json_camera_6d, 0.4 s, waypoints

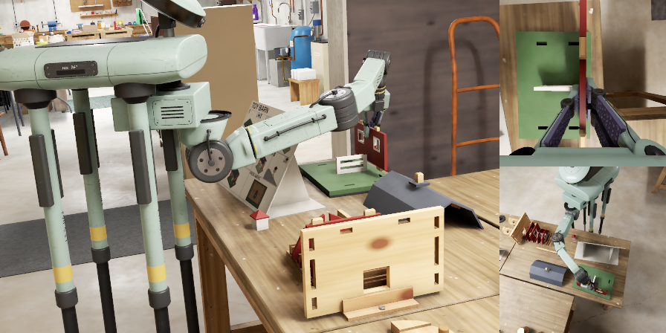R 389 -112 2088, 0 83 55, 97 -12 19, 8. Base. Camera 614, -7 -96 -26
{"arm": {"position": [0.389, -0.112, 2.088], "rotation": [-0.226, -0.541, 0.810, 0.974, -0.124, 0.189], "gripper": 0.008}, "base": [0.000, 0.000, 0.000]}

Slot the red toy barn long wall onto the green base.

{"arm": {"position": [0.390, -0.104, 2.088], "rotation": [-0.226, -0.540, 0.811, 0.974, -0.124, 0.188], "gripper": 0.000}, "base": [-0.001, 0.000, 0.000]}
